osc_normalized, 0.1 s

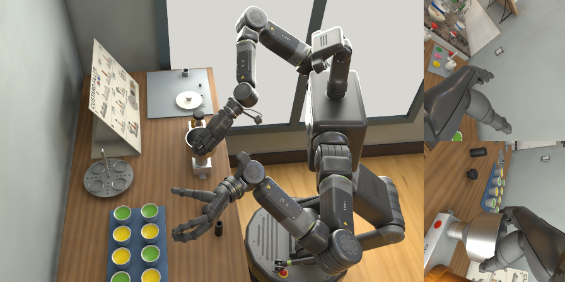R 460 93 152, 70 -7 -71, 11 99 1, 96, tips 13 -8 123, 20 111 120, 3 111 124, -14 109 121, -28 104 103. L 473 559 401, 98 19 2, 19 -98 3, 96, tips 15 12 123, 21 -106 124, 4 -106 125, -13 -107 122, -28 -104 102. Base. Camera 342 1149 1302, 6 -68 -73, -99 -10 1

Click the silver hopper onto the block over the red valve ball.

[-0.002, 0.001, -0.015, 0.000, 0.000, 0.000, -0.86, 0.022, 0.040, -0.019, 0.002, 0.013, 0.005, -0.006, 0.039, 0.006, -0.008, 0.057, -0.006, 0.000, 0.000, 0.000, 0.000, 0.000, 0.000, 0.000, -0.005, 0.000, -1.00, 0.000, 0.000, 0.000, 0.000, 0.000, 0.000, 0.000, 0.000, 0.000, 0.000, 0.000, 0.000, 0.000, 0.000, 0.000, 0.000, 0.000, 0.000]
